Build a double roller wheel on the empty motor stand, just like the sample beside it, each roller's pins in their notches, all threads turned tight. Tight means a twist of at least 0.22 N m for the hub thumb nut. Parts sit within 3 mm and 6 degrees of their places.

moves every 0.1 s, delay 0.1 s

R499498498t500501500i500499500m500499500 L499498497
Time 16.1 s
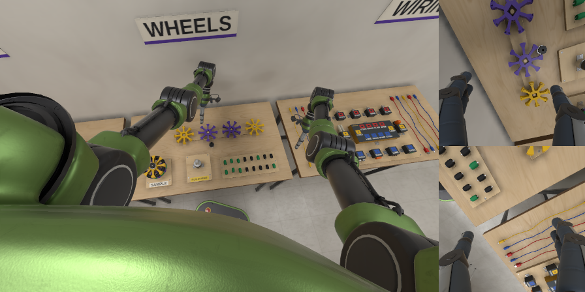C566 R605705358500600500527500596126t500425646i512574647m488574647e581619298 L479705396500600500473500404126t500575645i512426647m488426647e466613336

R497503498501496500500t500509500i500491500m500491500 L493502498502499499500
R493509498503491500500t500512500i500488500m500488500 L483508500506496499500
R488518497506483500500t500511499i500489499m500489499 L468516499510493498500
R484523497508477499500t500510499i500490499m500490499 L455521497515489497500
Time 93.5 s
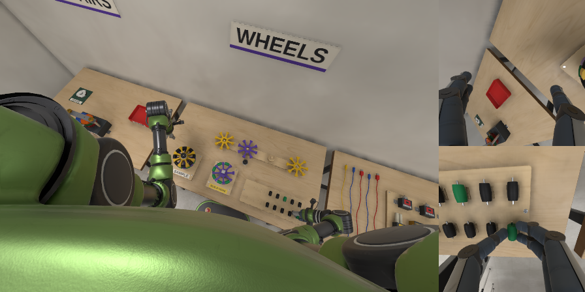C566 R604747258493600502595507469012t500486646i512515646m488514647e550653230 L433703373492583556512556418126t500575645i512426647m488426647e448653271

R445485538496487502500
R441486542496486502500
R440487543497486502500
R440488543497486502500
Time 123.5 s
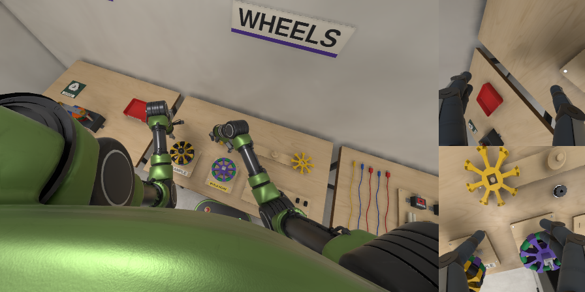C566 R502707347500600499585499447092t500445645i512554646m488554646e547650254 L433703372492583555512556418126t500575645i512426647m488426647e448653270

R502524556501487501500
R501524552501488500500
R501523537501492500500
R501522521501495500500
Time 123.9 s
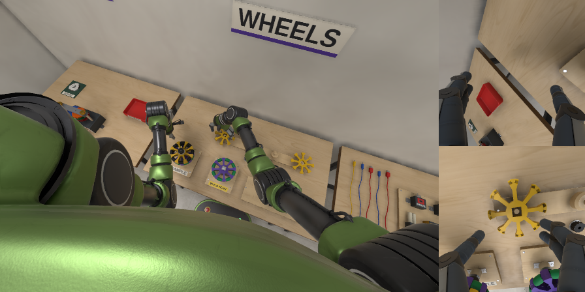C566 R502716367500600500592500461092t500445645i512554646m488554646e542640277 L433703372492583555512556418126t500575645i512426647m488426647e448653270

R501515507
hold
R501501498
hold
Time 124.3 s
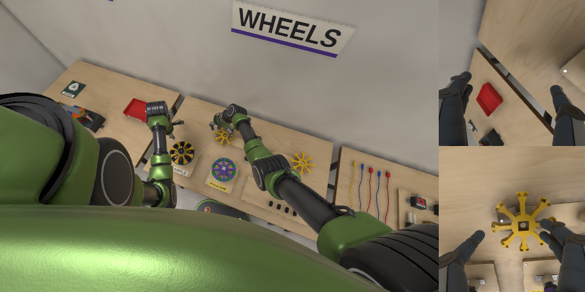C566 R502721371500600500593500463092t500445645i512554646m488554646e541634286 L433703372492583555512556418126t500575645i512426647m488426647e448653270

hold
hold
hold
hold
R501498498
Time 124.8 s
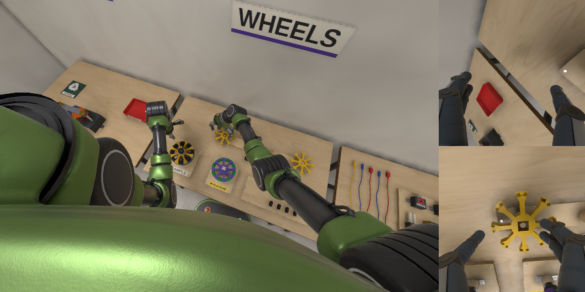C566 R502721371500600500593500463092t500445645i512554646m488554646e541634286 L433703372492583555512556418126t500575645i512426647m488426647e448653270

hold
hold
hold
R502506499
R502513499
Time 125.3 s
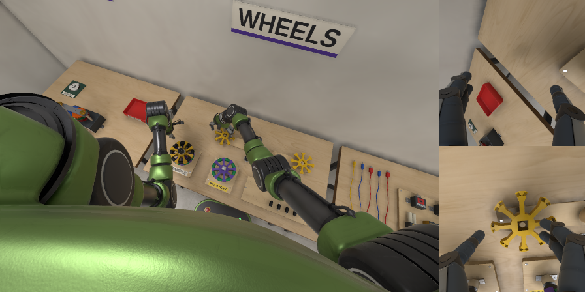C566 R502721371500600500593500463092t500445645i512554646m488554646e541634286 L433703372492583556512556418126t500575645i512426647m488426647e448653270

R502517499
R501515499500500500500
R501510498
hold
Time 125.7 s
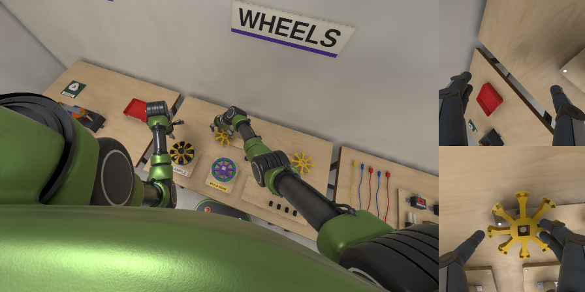C566 R503726371500600500593500463092t500445645i512554646m488554646e540632289 L433703372492583555512556418126t500575645i512426647m488426647e448653270

R501500498
hold
hold
Rt500505500i500495500m500495500
hold
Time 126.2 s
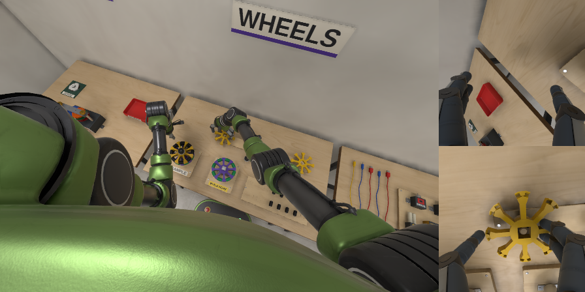C566 R503727371500600500593500463092t500445645i512554646m488554646e540631290 L433703372492583556512556418126t500575645i512426647m488426647e448653270

Rt500505500i500494500m500494500
Rt500499500i500494500m500494500
Rt500499500i500494500m500494500
Rt500502500i500499500m500499500
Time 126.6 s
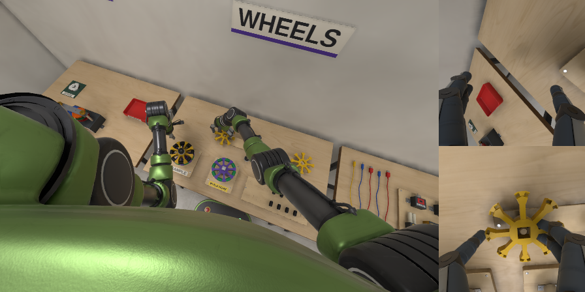C566 R503727371500600500593500463084t500447645i512548646m488548646e540631290 L433703372492583555512556418126t500575645i512426647m488426647e448653270

Rt500510500i500498500m500498500
Rt500516500i500494500m500494500
R501497499t500517500i500490500m500490500
R501487498t500514500i500488500m500488500
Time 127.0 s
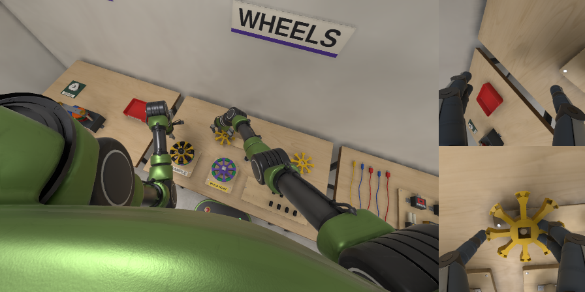C566 R503727371500600500593500463081t500451645i512548646m488548646e540631290 L433703372492583555512556418126t500575645i512426647m488426647e448653270

R500476494t500515499i500487500m500487500
R500469479
R499466463
R500466448
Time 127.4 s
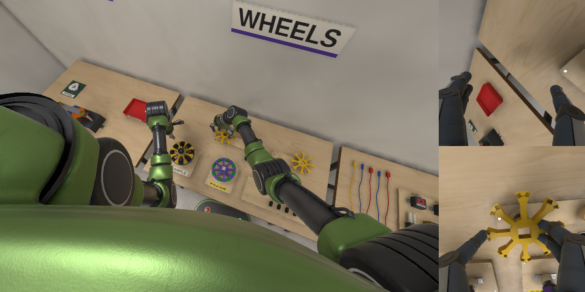C566 R503719367500600500593500463080t500451645i512548646m488548646e541636283 L433703372492583555512556418126t500575645i512426647m488426647e448653270

R499467440
R499469436
R498470435
R498472435
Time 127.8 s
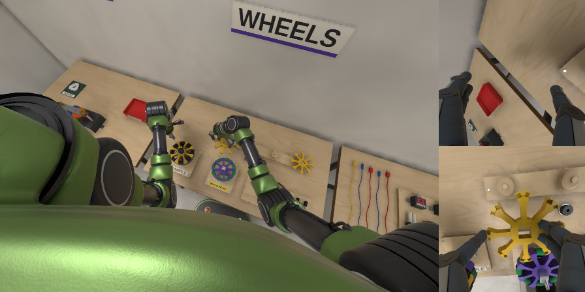C566 R502708347500600501593500463080t500451645i512548646m488548646e546648261 L433703372492583556512556418126t500575645i512426647m488426647e448653270

R498475434
R498485434
R498496437
R499510453
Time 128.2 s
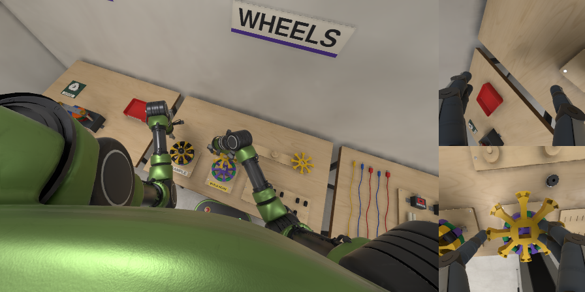C566 R501701325500600501593500463080t500451645i512548646m488548646e552653241 L433703373492583556512556418126t500575645i512426647m488426647e448653271

R500519473
R500518489
R500511497
hold
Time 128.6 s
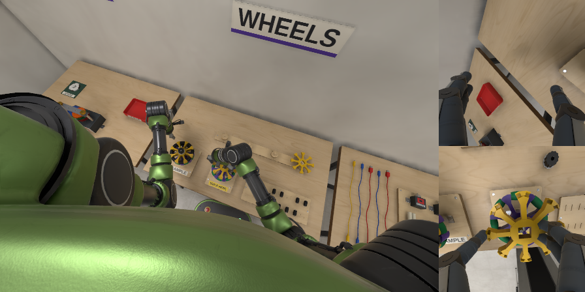C566 R501706315500600500593500463080t500451645i512548646m488548646e556653232 L433703373492583556512556418126t500575645i512426647m488426647e448653271

hold
hold
hold
R499499499
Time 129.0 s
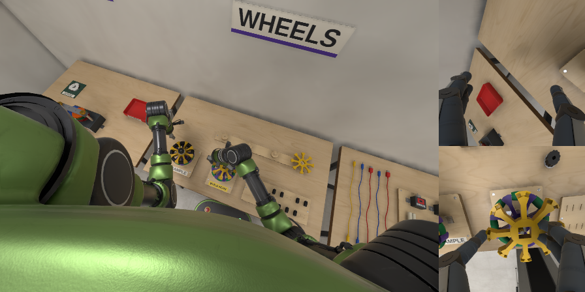C566 R501707315500600500593500463080t500451645i512548646m488548646e556653231 L433703373492583556512556418126t500575645i512426647m488426647e448653271

R497499499500501500500
R497500499
R498501499
R499503499
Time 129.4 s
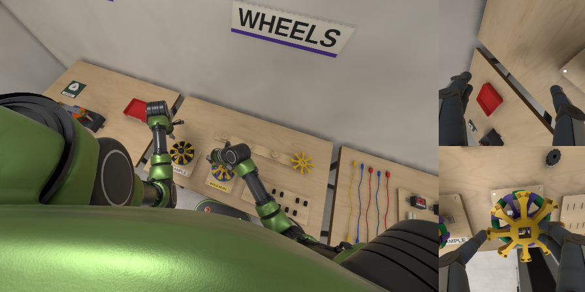C566 R500707315500600500593500462080t500451645i512548646m488548646e556653231 L433703373492583555512556418126t500575645i512426647m488426647e448653271

R500505499
R500506499
R501506499
R501506499
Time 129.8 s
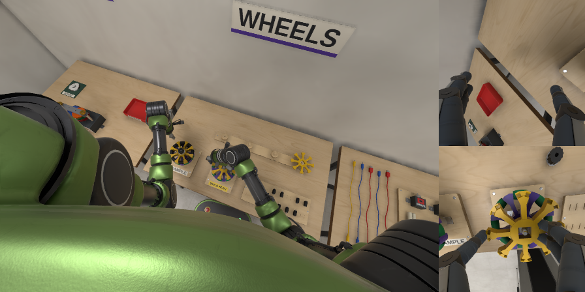C566 R500708315500600500593500463080t500451645i512548646m488548646e556653232 L433703373492583556512556418126t500575645i512426647m488426647e448653271

R501507498
R500507498
R500507498
R500506499
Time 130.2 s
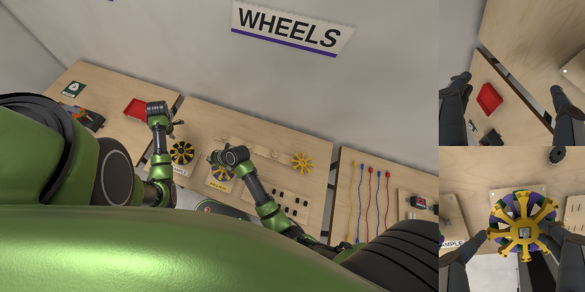C566 R500711315500600500593500463080t500451645i512548646m488548646e556653231 L433703373492583555512556418126t500575645i512426647m488426647e448653271

R500505499
hold
hold
Rt500514500
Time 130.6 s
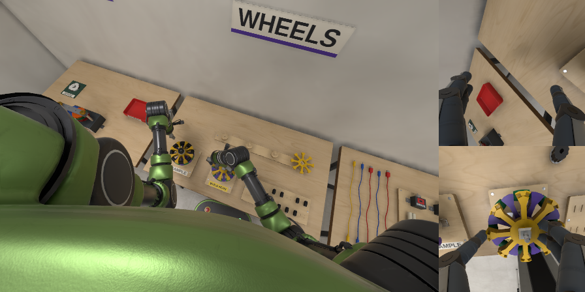C566 R500713315500600500593500463080t500451645i512548646m488548646e556653232 L433703373492583556512556418126t500575645i512426647m488426647e448653271

Rt500506500i500494500m500494500
R500499499t500499500i500501500m500501500
Rt500499500i500502500m500502500
R500498499t500498500i500503500m500503500
R500497499t500497500i500504500m500504500
R500496499t500492500i500508500m500507500
R500495499t500494500i500508500m500508500
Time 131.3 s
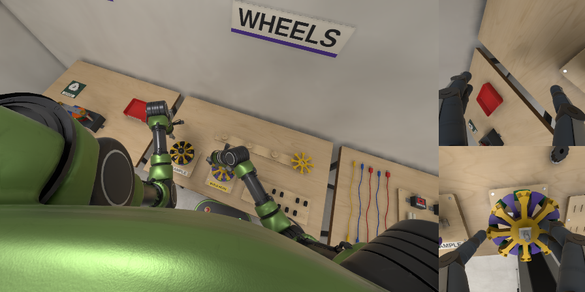C566 R500712315500600500593500463086t500448645i512551646m488551646e556653232 L433703373492583555512556418126t500575645i512426647m488426647e448653271

R500494499i500507500m500505500
Rm500501500
Ri500501500
Ri500498500m500499500
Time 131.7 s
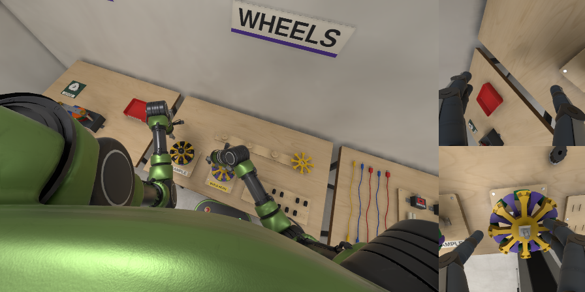C566 R500711315500600500593500463099t500443645i512559647m488558647e556653232 L433703373492583556512556418126t500575645i512426647m488426647e448653271

Ri500497500m500499500
hold
R501499499
R501494499e500495500 L501494499e500495500
R501486499e500487500 L501486499e500487500
R500477499e500479500 L501477499e500479500
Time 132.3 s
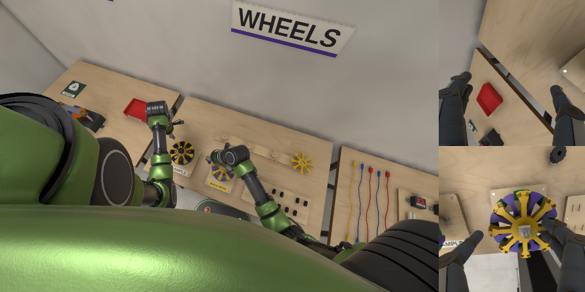C566 R500710315500600500593500463098t500443645i512557647m488557647e556653232 L433703373492583555512556418126t500575645i512426647m488426647e448653271

R500471498e500475500 L500470498e500475501
R500469498e500474500 L500468498e500474501
R500471498e500474500 L500470499e500474501
R501473499e500474500 L500473499e500474501
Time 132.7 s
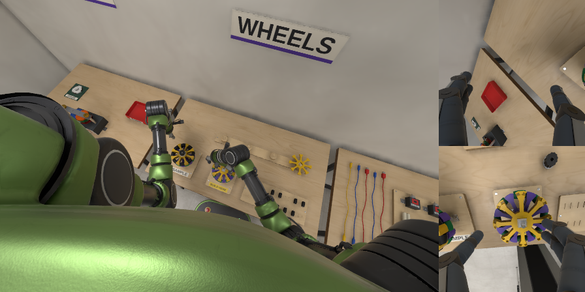C566 R500709315500600500593500462098t500443645i512557647m488557647e556653232 L433702372492583556512556418126t500575645i512426647m488426647e448653271

R501478499e500474500 L500478499e500474500
Re500480500 L501486499e500480500
R500495499
hold
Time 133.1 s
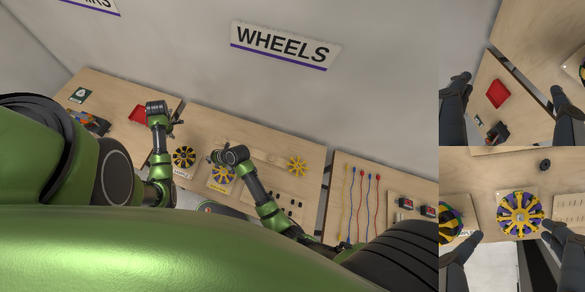C566 R500710315500600500593500463098t500443645i512557647m488557647e556653232 L433703373492583555512556418126t500575645i512426647m488426647e448653271

hold
L500499499
hold
Rt500503500i500497500m500497500
R504499497500496500500t500512500i500489500m500489500
R508499494500490500500t500513500i500488500m500488500
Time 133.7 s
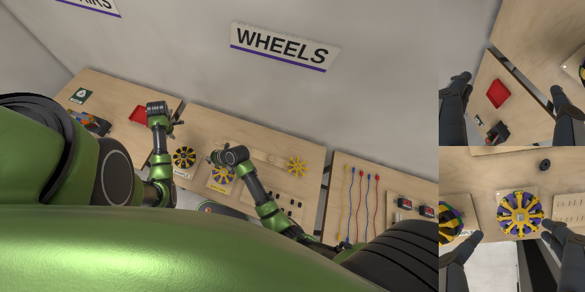C566 R500711315500600500593500463096t500443645i512556647m488556647e556653232 L433703373492583555512556418126t500575645i512426647m488426647e448653271

R515503489500481500500t500513500i500488500m500488500
R521507486500473501500t500512500i500488500m500488500
R525510483500467501500t500512500i500488500m500488500
R526511482500465501500t500512500i500488500m500488500
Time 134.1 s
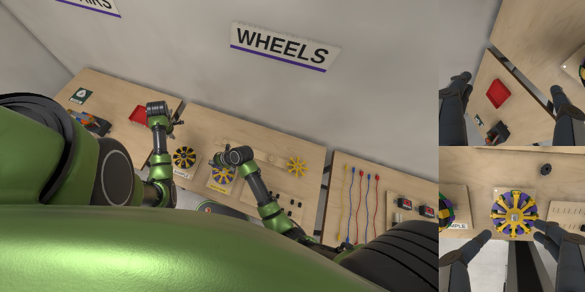C566 R504712313500600500598500481066t500459645i512542647m488542647e556653230 L433703373492583556512556418126t500575645i512426647m488426647e448653271

R526512482500464501500t500512500i500488500m500488500
R526512482500464501500t500512500i500488500m500488500
R527512482500464501500t500510500i500488500m500488500
R527512482500464500500t500505500i500495500m500495500
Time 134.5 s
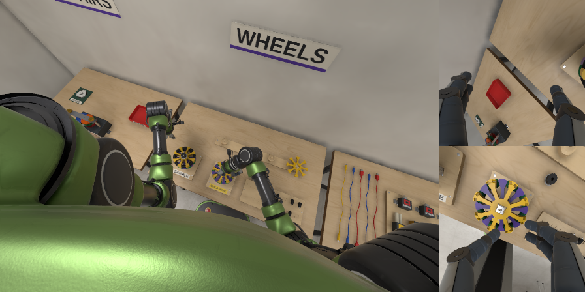C566 R513716307498600500597502524037t500474645i512528647m488528647e557653229 L433703373492583556512556418126t500575645i512426647m488426647e448653271

R526512482500464499500t500503500i500495500m500495500
R526512483501465497500t500503499i500498499m500498499
R525511483505466494500t500501500i500498500m500498500
R524511482508467492500t500503499i500497499m500498499
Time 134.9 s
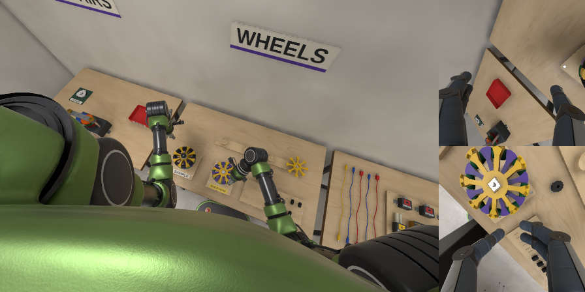C566 R522720301499600500578501563024t500480645i512521647m488521646e556653228 L433703373492583556512556418126t500575645i512426647m488426647e448653271

R523511481510467492500t500499500i500499500m500499500
R524511481510466493500t500502500i500498500m500498500
R525512482508465495500t500499501i500500501m500500501
R527512482506465497500
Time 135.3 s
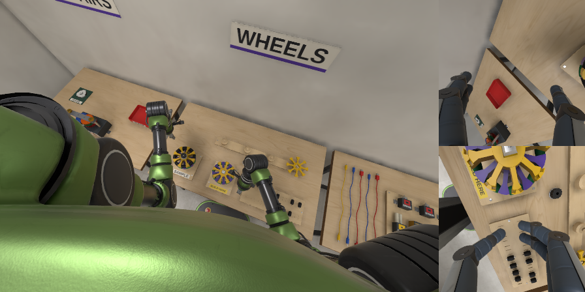C566 R531725295505599512546487588021t500481645i512519646m488519646e558653221 L433703373492583556512556418126t500575645i512426647m488426647e448653271

R527512482503465499500
R527512482501464499500
R526512482499464499500
R526512482498464499500
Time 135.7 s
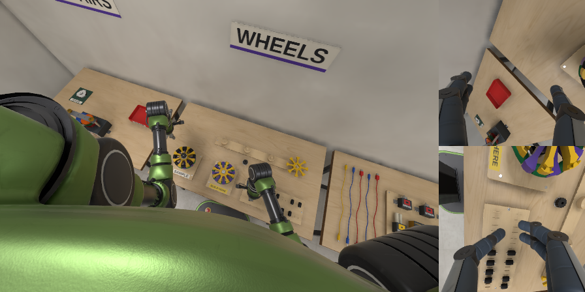C566 R540729289500598519505481598022t500480646i512519647m488519647e560651214 L433703373492583556512556418126t500575645i512426647m488426647e448653271

R526512482496464499500
R526512482495465498500
R526511484493465496500
R525511484491466494500
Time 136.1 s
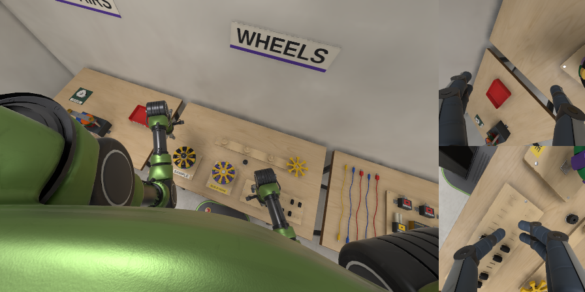C566 R550733283494599514462485591022t500480646i512519647m488519647e559651210 L433703373492583556512556418126t500575645i512426647m488426647e448653271

R524511484490466491500
R523511484490467490500
R522511484492467491500
R522511484495468493500
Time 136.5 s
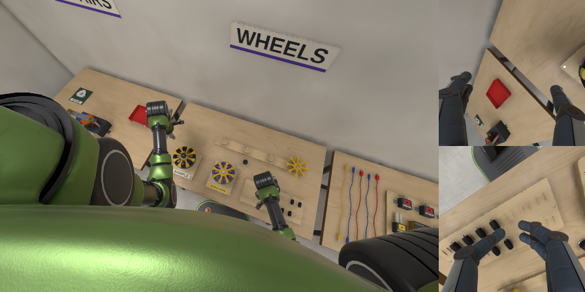C566 R558738278499600501428499569022t500480646i512519647m488519647e559651210 L433703373492583555512556418126t500575645i512426647m488426647e448653271

R518514486498474496500
R513518490499482498500
R507515494500490499500
hold
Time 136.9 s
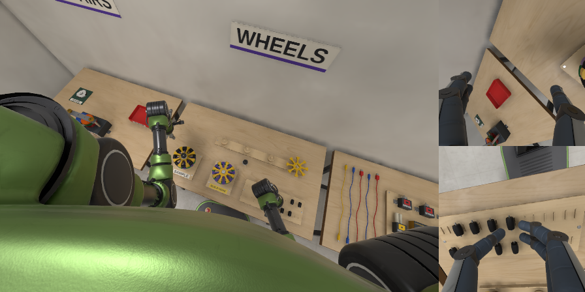C566 R565743273506600497409507542022t500480646i512519647m488519647e561650206 L433703373492583556512556418126t500575645i512426647m488426647e448653271

R501502499
hold
hold
R500505499500499500500t500498500i500502500m500501500
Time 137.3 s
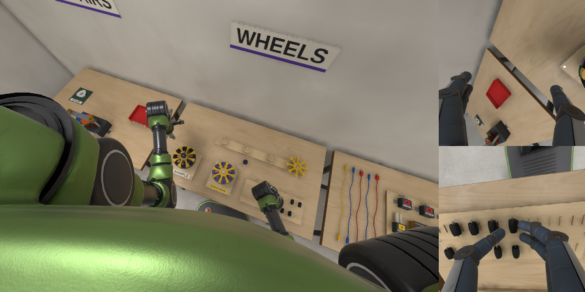C566 R566745272507600497408507538022t500480646i512519647m488519647e561649206 L433703373492583555512556418126t500575645i512426647m488426647e448653271

R499510499500497500500
R499515499
R499515499
R500510499
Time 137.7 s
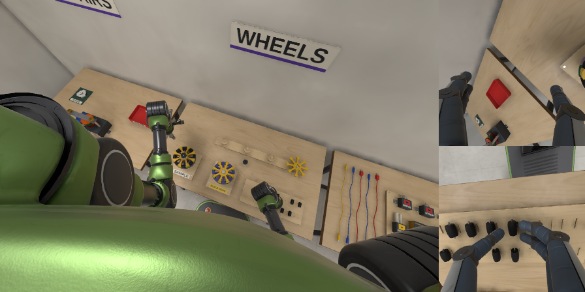C566 R566748273507600497407507536025t500479646i512521647m488520647e561650207 L433703373492583556512556418126t500575645i512426647m488426647e448653271

hold
hold
R500500499
hold
Rt500505500i500495500m500495500
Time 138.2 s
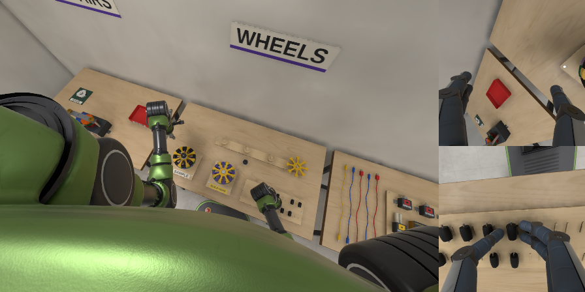C566 R566750272507600497407507536025t500478646i512521647m488520647e560650208 L433703373492583556512556418126t500575645i512426647m488426647e448653271

Ri500494500m500494500
Rt500505500i500494500m500494500
Rt500506500i500494500m500494500
Rt500506500i500494500m500494500
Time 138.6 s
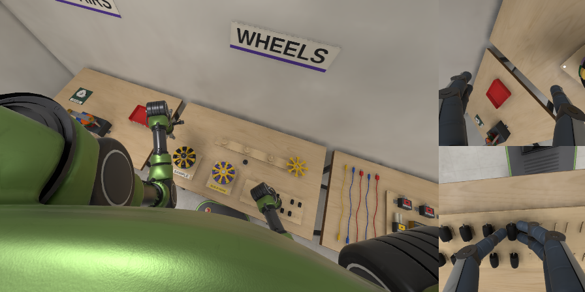C566 R566750272507600497407507536015t500483646i512515647m488515647e560650208 L433703373492583556512556418126t500575645i512426647m488426647e448653271

Rt500502499i500498499m500498499
Rt500505498i500496498m500496498
Rt500508496i500494497m500494497
R500498499t500510496i500493497m500493497
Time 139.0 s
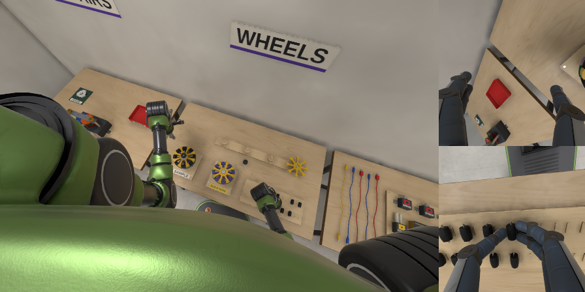C566 R566750272507600497407507536013t500484646i512514647m488514647e560650208 L433703373492583556512556418126t500575645i512426647m488426647e448653271

R498488500501498500500t500509496m500493497
R495478501501495500500i500492497m500492497
R485473506502486500500
R475475510503476500500
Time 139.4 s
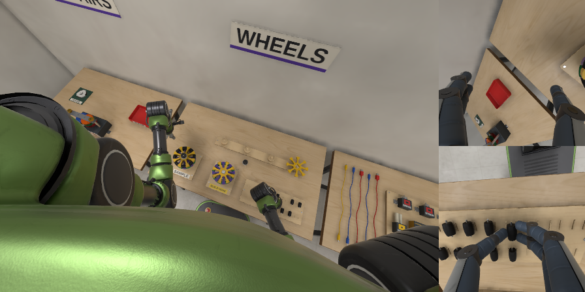C566 R565746273507600498406507532012t500485645i512514647m488513647e561650206 L433703373492583555512556418126t500575645i512426647m488426647e448653271

R467478514503469501500
R464480515504466501500
R463481515504466502500
R463481515504466502500
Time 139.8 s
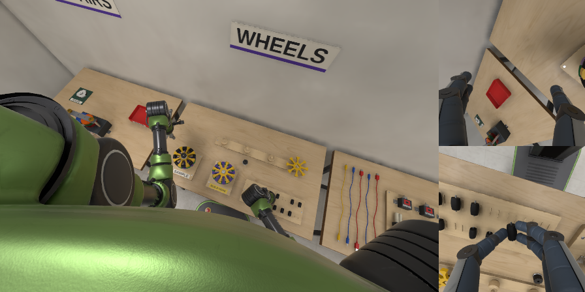C566 R554738278506600505400506496012t500485645i512514647m488513647e569648205 L433703373492583556512556418126t500575645i512426647m488426647e448653271

R463481516503466503500
R464481516503466503500
R464481516503466503500
R464481515503466503500
